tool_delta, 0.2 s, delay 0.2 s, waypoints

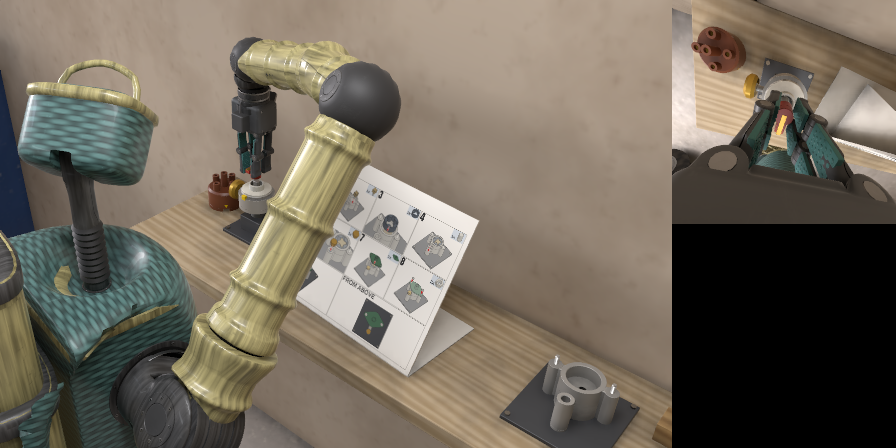R -143 803 1447, 0 100 0, 76 0 -65, 19. Camera 975, 2 55 84, 100 -3 0

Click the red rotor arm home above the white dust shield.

R501500514500500500481
